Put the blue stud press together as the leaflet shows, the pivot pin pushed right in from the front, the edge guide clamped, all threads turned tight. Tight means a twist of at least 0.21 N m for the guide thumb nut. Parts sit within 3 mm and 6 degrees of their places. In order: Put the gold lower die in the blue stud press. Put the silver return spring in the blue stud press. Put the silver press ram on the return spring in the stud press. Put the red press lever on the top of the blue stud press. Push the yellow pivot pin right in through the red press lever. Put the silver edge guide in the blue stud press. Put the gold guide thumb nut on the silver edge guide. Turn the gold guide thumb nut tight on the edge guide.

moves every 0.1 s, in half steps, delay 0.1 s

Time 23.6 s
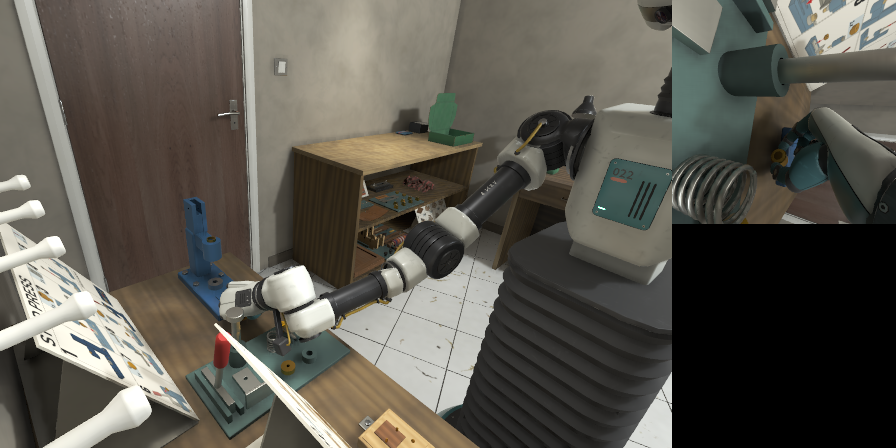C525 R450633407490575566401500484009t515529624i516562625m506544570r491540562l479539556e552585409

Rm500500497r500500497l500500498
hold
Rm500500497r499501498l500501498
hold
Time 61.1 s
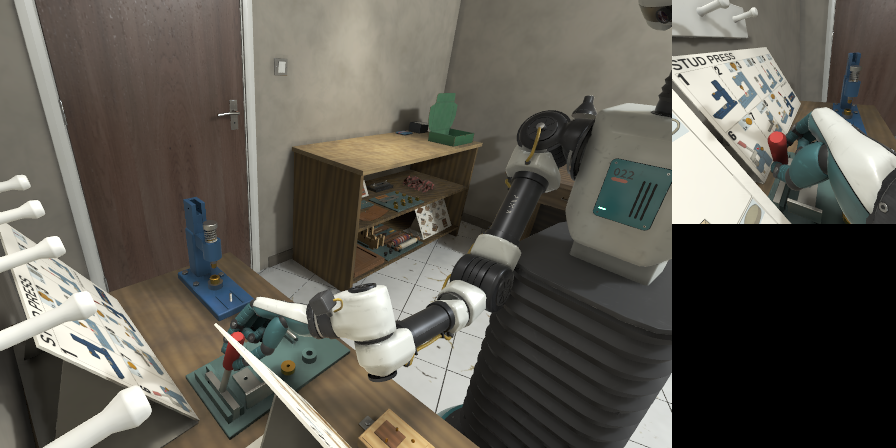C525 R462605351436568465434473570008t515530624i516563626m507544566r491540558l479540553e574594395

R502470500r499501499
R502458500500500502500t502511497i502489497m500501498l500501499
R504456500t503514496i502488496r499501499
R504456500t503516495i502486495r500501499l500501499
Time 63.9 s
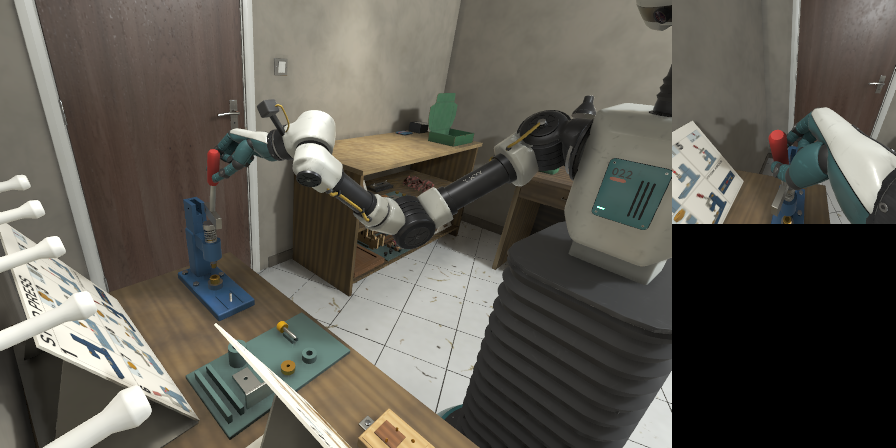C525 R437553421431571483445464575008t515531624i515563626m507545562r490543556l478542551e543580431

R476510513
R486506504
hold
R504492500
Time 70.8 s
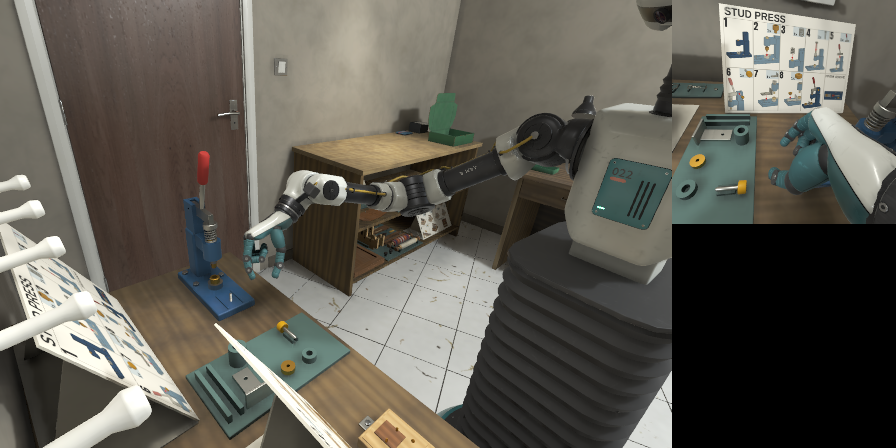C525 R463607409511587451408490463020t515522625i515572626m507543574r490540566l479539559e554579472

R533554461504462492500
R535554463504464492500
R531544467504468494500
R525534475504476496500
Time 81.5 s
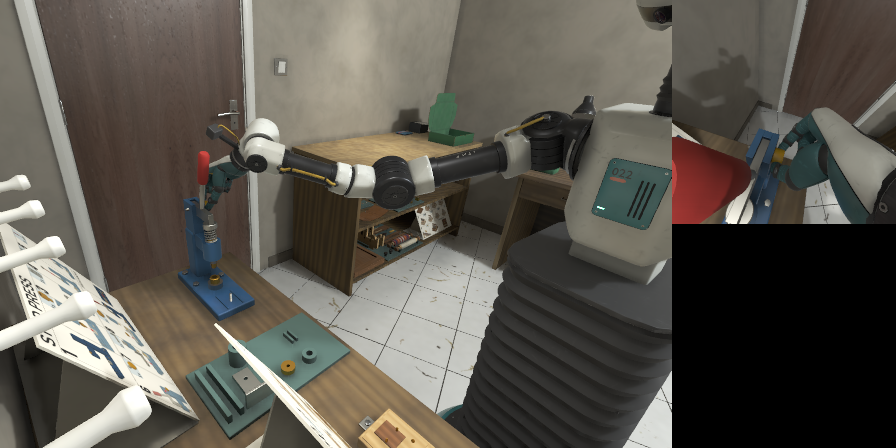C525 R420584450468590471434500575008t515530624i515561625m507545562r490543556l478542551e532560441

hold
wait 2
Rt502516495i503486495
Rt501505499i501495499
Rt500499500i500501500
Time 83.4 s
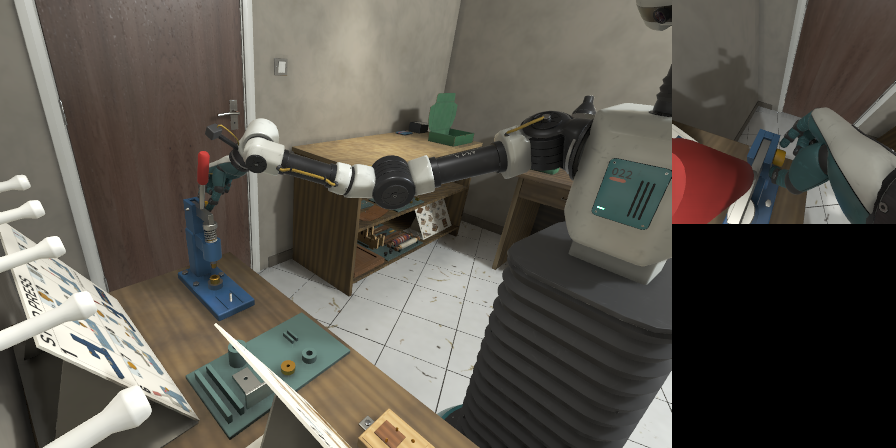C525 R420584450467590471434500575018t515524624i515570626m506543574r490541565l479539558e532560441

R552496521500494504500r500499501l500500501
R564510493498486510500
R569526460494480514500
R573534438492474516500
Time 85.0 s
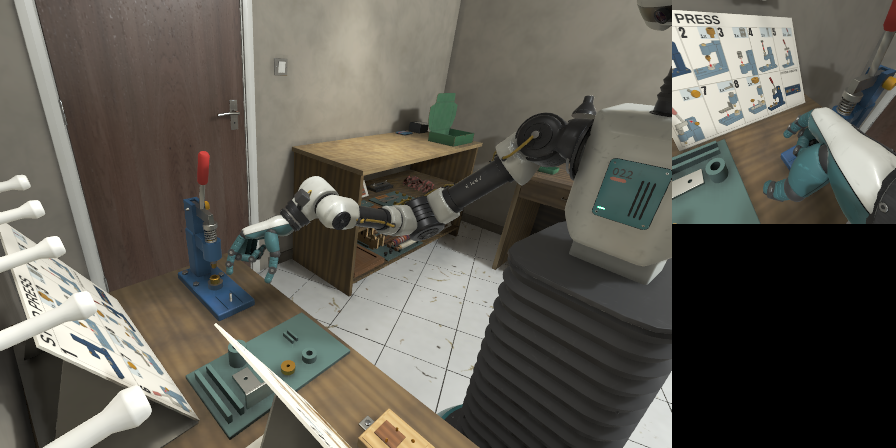C525 R456605405486585449401489510046t515505624i515588626m506543574r490540566l479539559e558590459

R524520421508462498500
R524520421508462498500
R522520421506462498500
R522520421506460498500
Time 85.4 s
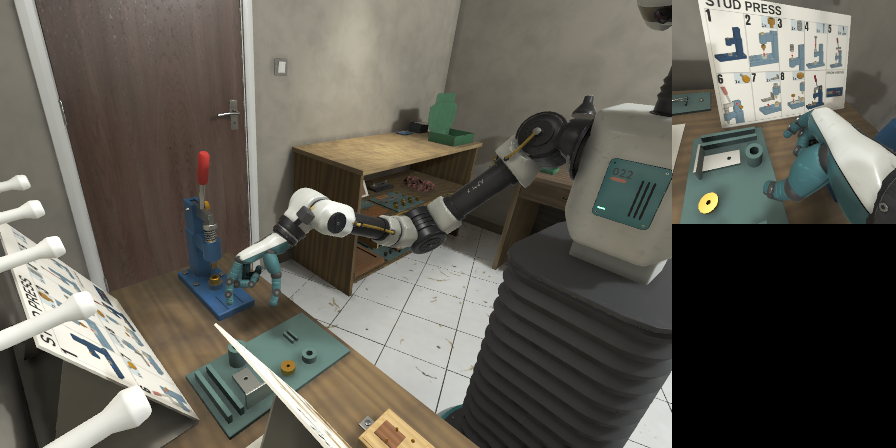C525 R460610389501588452402492483046t515505624i515588626m506543574r490540566l479539559e556592446

R524520419508460498500
R524520419508462498500
R524520417508462498500
R524520417506462498500
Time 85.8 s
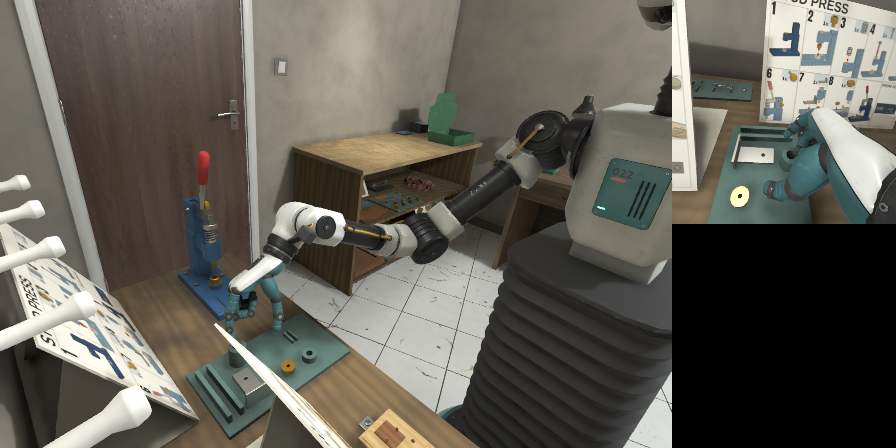C525 R465614373515590459410495457046t515505624i515588626m506543574r490540566l479539559e553591432

R524518421506464498500
R520516434506472498500
R517510452504480500500
R511502474502488500500
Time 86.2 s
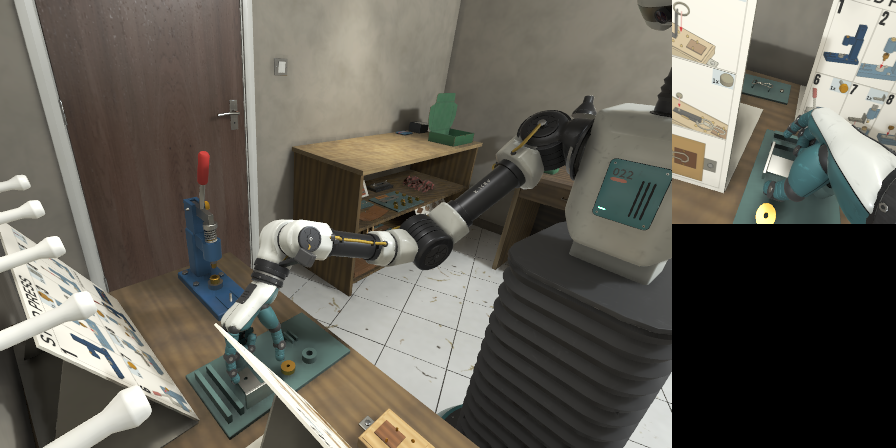C525 R469619358526591467423499436046t515505624i515588626m506543574r490540566l479539559e549585417

hold
hold
hold
hold
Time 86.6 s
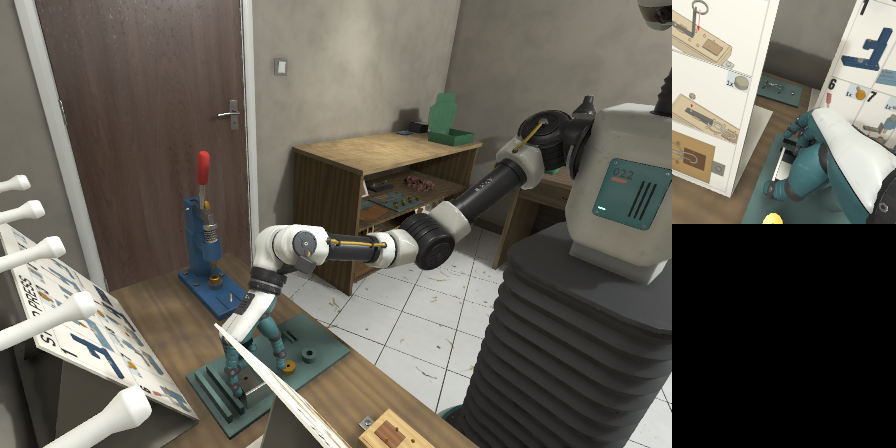C525 R470620354528591470427500432046t515505624i515588626m506543574r490540566l479539559e548583414

hold
R500496500
hold
R500496500
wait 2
R504512502
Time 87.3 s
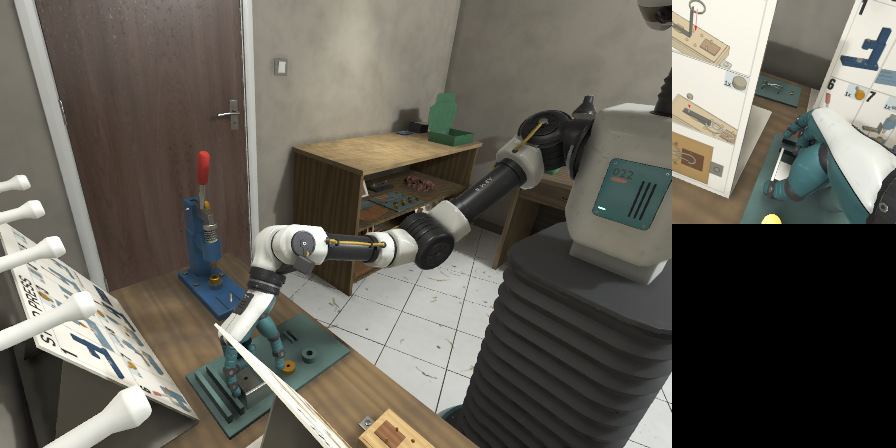C525 R470620354528591470427500432046t515505624i515588626m506543574r490540566l479539559e548582414

R504526504502502500500t500505500i500496500
R504534504
R502524502t500505500
R502514500t500504500i500496500
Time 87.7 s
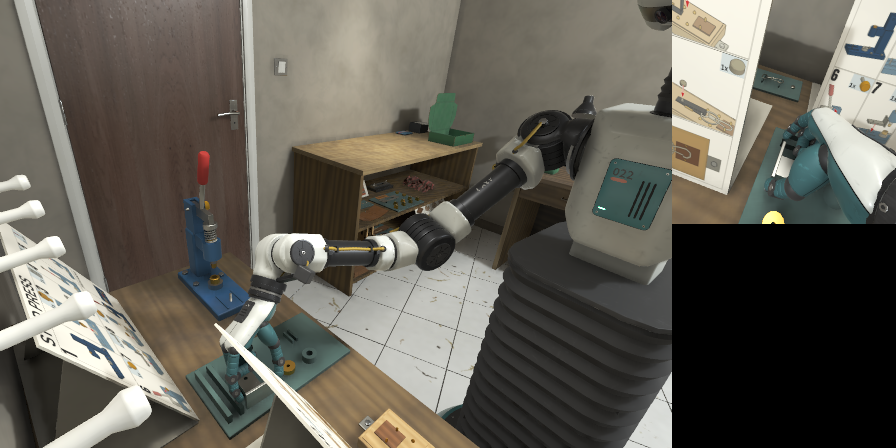C525 R470625355528591470426501433041t515509624i515585626m506543574r490540566l479539559e549583414

Rt500504500i500496500
Rt500504500i500496500
Rt500499500i500496500
Ri500495500
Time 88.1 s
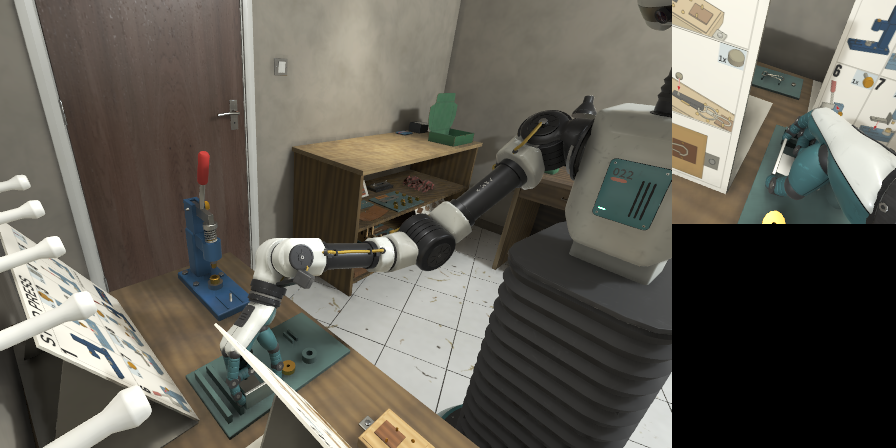C525 R470627355528591470426500433036t515512624i515581626m506543574r490540566l479539559e549583414

Rt500502500i500497500
Rt501509499i501493499m500500498r500500498l500500499
Rt501515499i501488498m500500497r500500497l501500497
Rt501515499i501487498m500500497
Rt501516499i501485498m500500497r500500497l501501497
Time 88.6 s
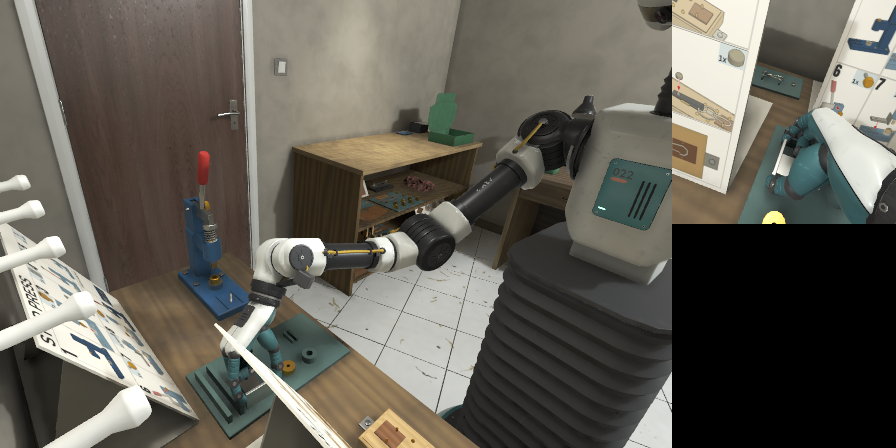C525 R470627355528591470426500433034t515512624i515579625m506544572r490540565l479539558e549583414

Rt501516498m500500497r500500497l501500497
Rm500500497
R504494502500502502500m500500497r500500497l500500498
R506494504500510502500
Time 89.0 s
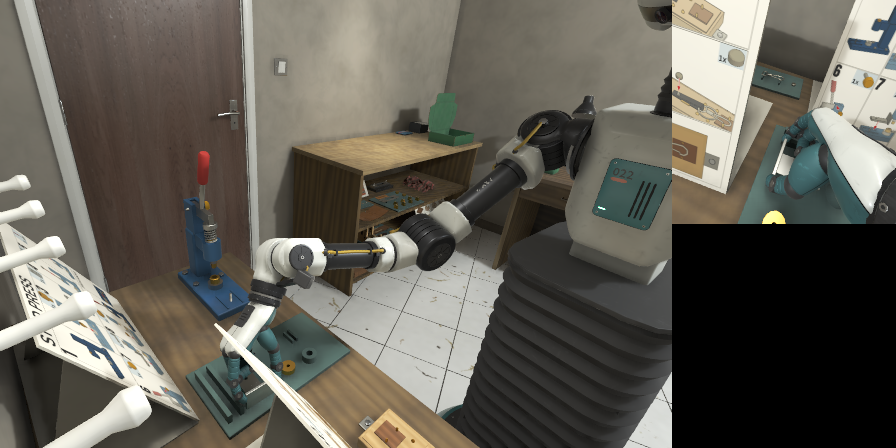C525 R470627355528591470426500433033t515513624i515579625m506544569r490540561l480539555e549583414

R508494508500522500500t501515498m500500497r500501497l500500498
R512494510500532500500
R512494512500538500500m500500497l500501498
R512496514500540500500m500501498r499501498
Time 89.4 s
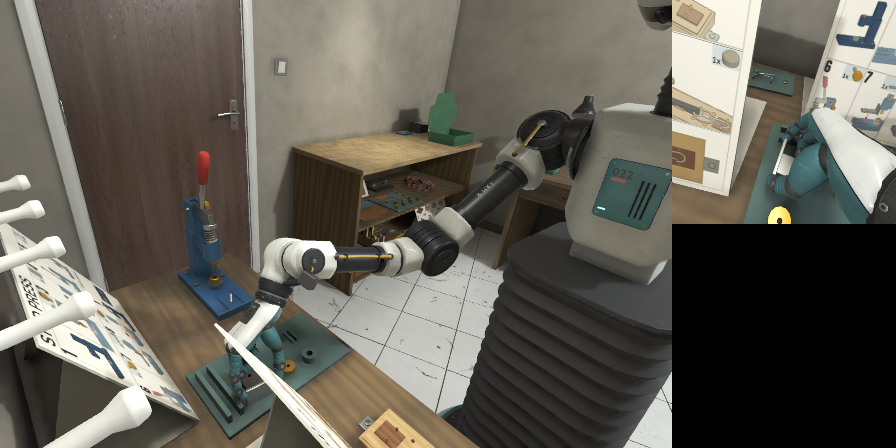C525 R470627356523591467418500443033t515513624i515579625m506544565r491540558l479539553e553588416

R508496516500540500500
R504496520500540500500
R499496524500540500500m500501499r500502499l500501499
R497496528500540502500
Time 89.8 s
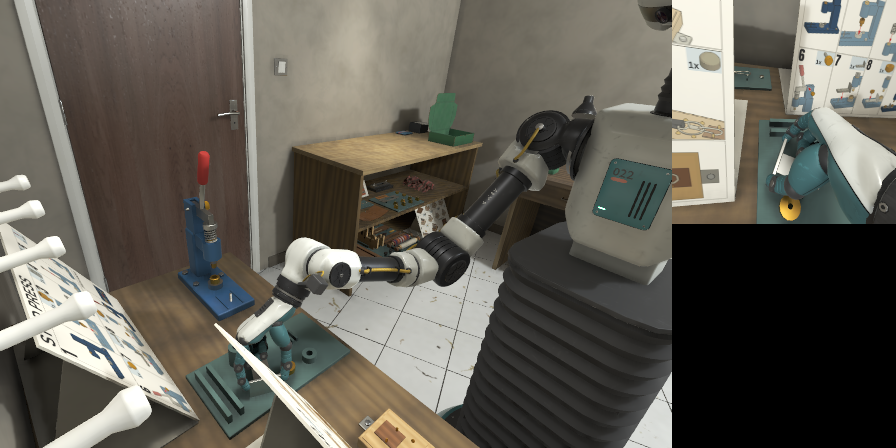C525 R471627359513591462405500468034t515513624i515579625m506545563r490541556l479541551e561595418

R497496530500540502500
R501496528500540500500
R507496522500540500500
R508496518500540500500
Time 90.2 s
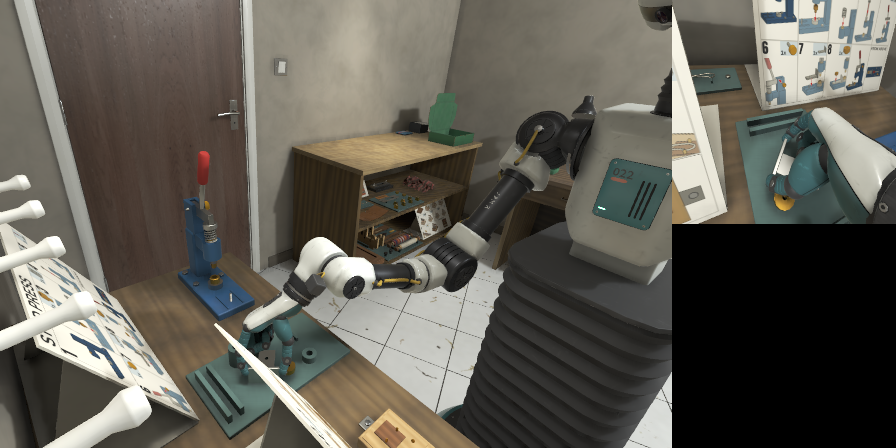C525 R470627365502591459400500495034t515513624i515579625m506545562r490543556l478542551e566599418

R510496518502538500500
R510496514502534500500
R508496512500532500500
R506496510500530500500
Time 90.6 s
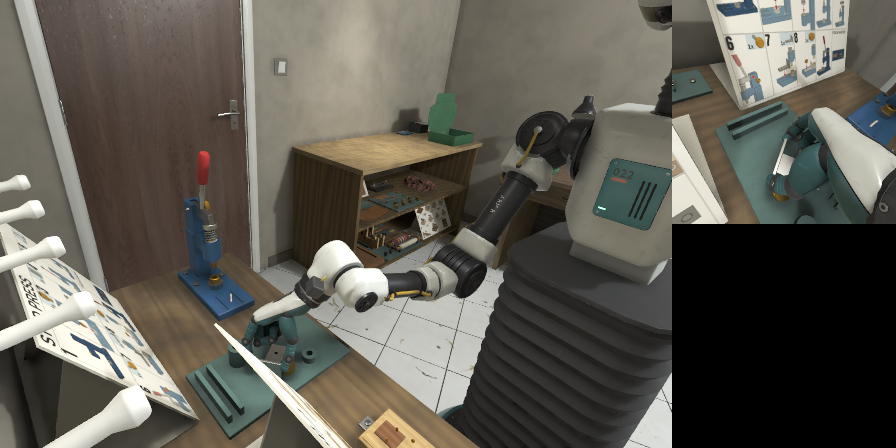C525 R471627369491591461402500521034t515513624i515579625m506545562r490543556l478542551e571601416

R504496510500528502500
R504496506500528502500
R502496506500530500500
R500494504502530500500
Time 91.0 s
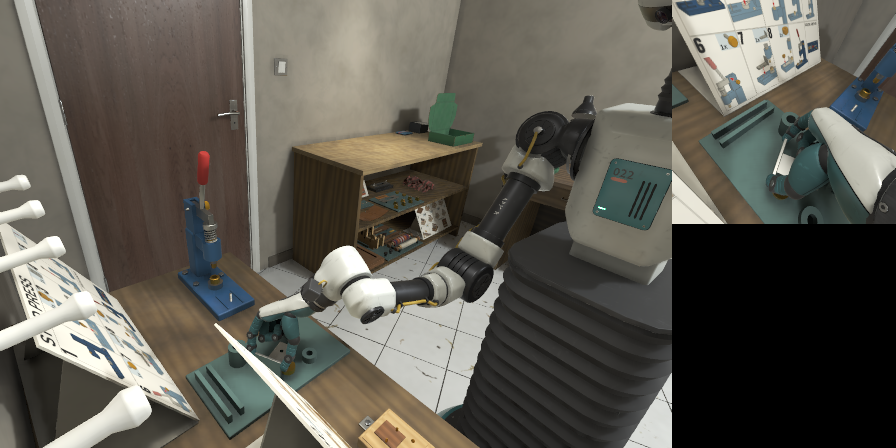C525 R471627371483591463409500540034t515513624i515579625m506545562r490543556l478542551e574602413

R498494504502528500500
R498496504500530500500
R496496506500532500500
R496496506500534500500
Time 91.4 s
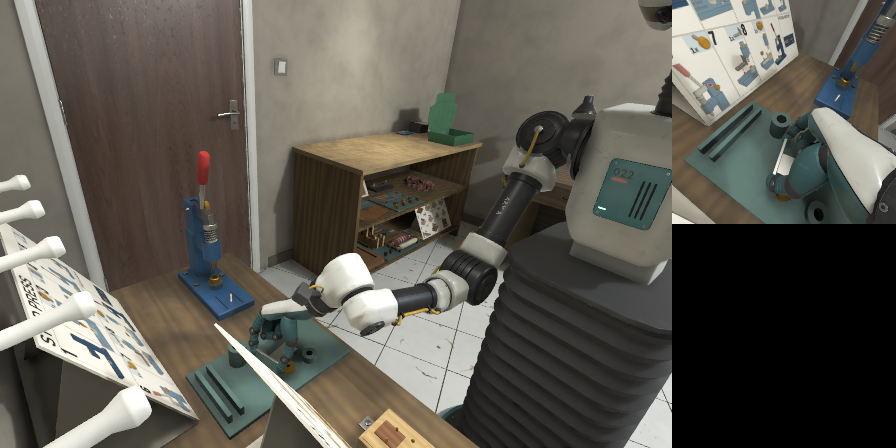C525 R470627372476591467419500558034t515513624i515579625m506545562r490543556l478542551e573600408

R494494506500534500500
R494496506500536500500
R494494506500538502500
R494496508500542500500
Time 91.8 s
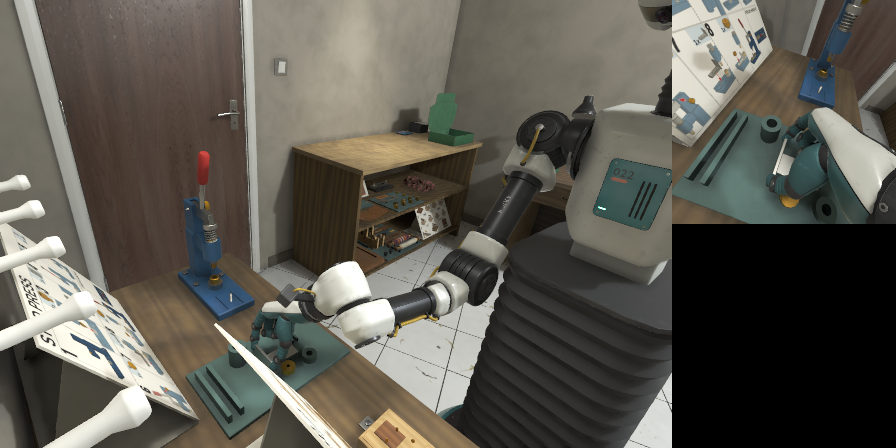C525 R469627373469591474435500576034t515513624i515579625m506545562r490543556l478542551e571597404

R496496510500542500500
R496494512502540500500
R498496514502540500500
R498494514500540500500
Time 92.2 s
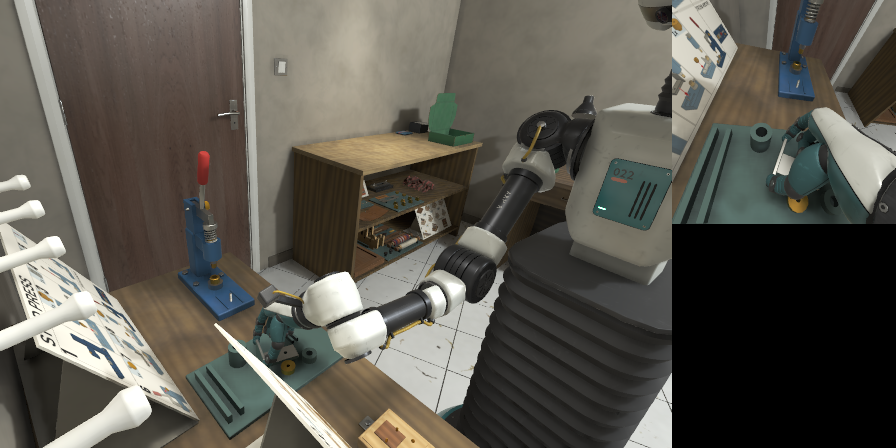C525 R467627376463591484459500591034t515513624i515579625m506545562r490543556l478542551e566591399

R498494514500540500500
R498494514500540500500
R498496516500540500500
R500496512500532500500
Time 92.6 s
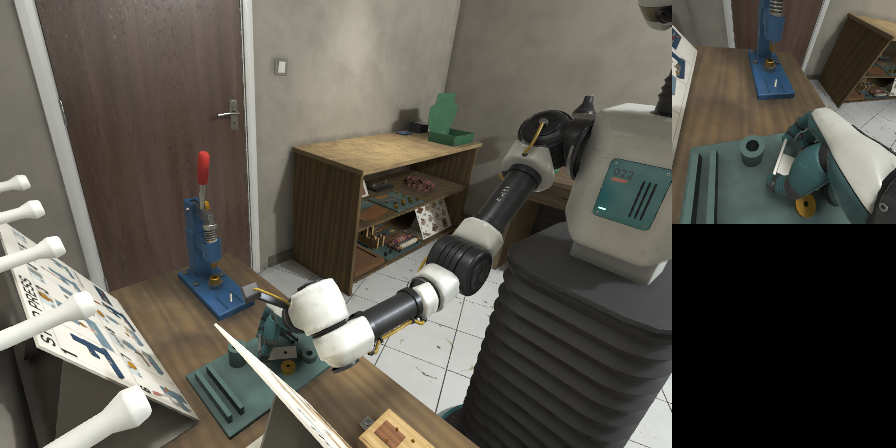C525 R466627379460591495486499599034t515513624i515579625m506545562r490543556l478542551e560583394

R502496506500516500500
hold
hold
hold
